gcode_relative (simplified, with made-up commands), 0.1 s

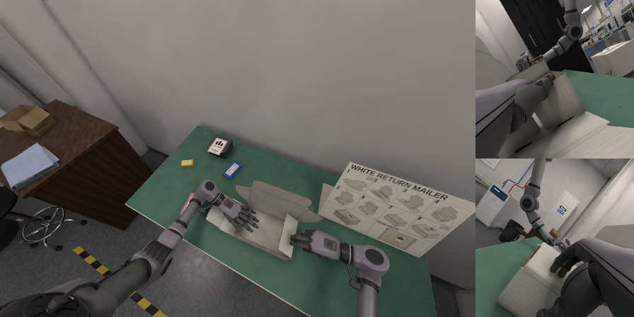R 410 -150 940, -4 53 -85, -6 85 53, 58, tips 15 10 124, 24 82 125, 5 83 125, -11 40 66, -27 38 59. L 393 113 857, -17 -46 -87, 1 88 -47, 28, tips 54 -104 74, 30 -140 101, 5 -154 102, -20 -144 98, -45 -124 82. Base. Camera 226 32 1649, 53 25 -81, 44 -90 0

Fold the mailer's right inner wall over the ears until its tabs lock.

T1 G91 G1 X-1.3 Y13.1 Z-3.0 A-1.3 B-0.1 C0.0 S59.3
T2 G91 G1 X0.0 Y0.0 Z0.0 A0.0 B0.0 C0.0 S30.1
T2 M100 (index) 0.0 -1.4 -1.3
